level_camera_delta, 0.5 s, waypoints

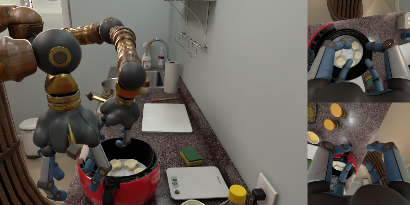R -168 369 418, 0 100 0, -93 0 36, 72, tips 0 -45 179, 46 0 179, 0 46 178, -46 0 179. L -140 446 751, -29 88 37, -55 -47 69, 66, tips 0 43 179, 43 0 179, 0 -43 178, -43 0 179. Base. Camera 1567, 1 40 92, 100 -2 0

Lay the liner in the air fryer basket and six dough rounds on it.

R499500500500500500499t500500500i500500500m500500500r500500500 L469422481487499490556t500530500i531500500m500469500r470500500 B500500500
